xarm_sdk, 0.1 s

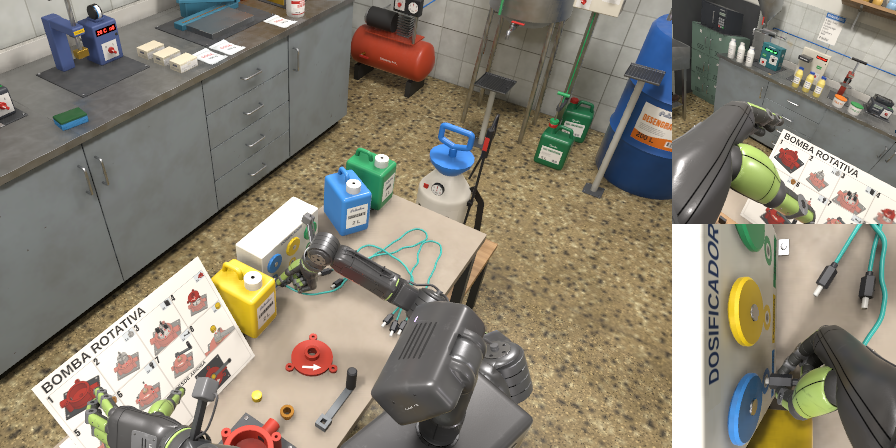R 654 -147 61, 51 64 -58, 5 -69 -72, 1, tips 9 38 123, 15 63 125, 7 45 62, -10 43 56, -22 42 51. L 334 339 406, 79 -33 -52, -48 -86 -18, 96, tips 15 12 123, 21 -106 124, 4 -106 125, -13 -107 122, -28 -104 102. Base. Camera -193 432 1180, 55 -50 -66, -64 -76 4
right.set_servo_cartesian([653.7, -147.1, 61.1, -128.7, -22.4, -21.7])
right.set_gripper_position(5)
right.move_thumb(9.2, 38.3, 122.6)
right.move_index(15.2, 63.0, 125.1)
right.move_middle(6.5, 44.9, 62.4)
right.move_ring(-10.4, 43.2, 55.7)
right.move_little(-22.3, 42.3, 50.8)
left.set_servo_cartesian([333.7, 339.1, 406.3, -160.9, -56.9, -45.2])
left.set_gripper_position(850)
left.move_thumb(15.0, 12.0, 123.1)
left.move_index(21.1, -105.6, 124.2)
left.move_middle(3.9, -106.2, 125.3)
left.move_ring(-12.6, -106.9, 121.5)
left.move_little(-28.1, -104.4, 102.2)
base.move(0.0, 0.0, 0.0)

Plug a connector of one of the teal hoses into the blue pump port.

right.set_servo_cartesian([657.7, -143.1, 63.4, -128.2, -22.9, -21.8])
right.set_gripper_position(0)
right.move_thumb(17.3, 61.6, 112.5)
right.move_index(20.2, 35.6, 113.7)
right.move_middle(6.5, 44.3, 63.3)
right.move_ring(-10.5, 43.3, 55.4)
right.move_little(-21.8, 41.8, 50.9)
left.set_servo_cartesian([334.4, 339.5, 406.0, -161.0, -56.9, -45.1])
